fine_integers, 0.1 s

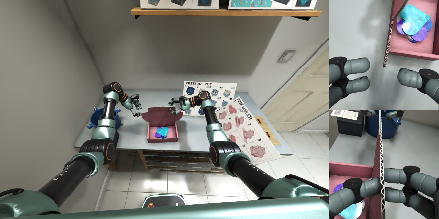R 632 -59 1033, 14 88 -45, 96 -1 26, 0, tips 0 -10 129, 12 5 131, -12 5 129. L 638 142 1006, 8 -46 -88, -99 -10 -4, 29, tips 0 23 130, 12 -23 131, -12 -23 130. Base. Head -3 48. Camera 134 -4 1580, 67 -3 -75, -5 -100 0
63245,-5914,103320,-14982,-17314,-11894,0,0,-979,12898,1152,541,13074,-1151,490,12928,63803,14213,100572,20621,-18761,5496,2867,0,2317,12968,1152,-2253,13066,-1152,-2268,13029,0,0,0,-513,8386

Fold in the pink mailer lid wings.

62516,-5975,102909,-13910,-19033,-14265,0,0,413,11932,1151,-880,12209,-1152,-463,12371,63819,14196,100570,20630,-18764,5488,2896,0,2296,12993,1151,-2241,13074,-1151,-2256,13038,2,-4,2,-505,8385
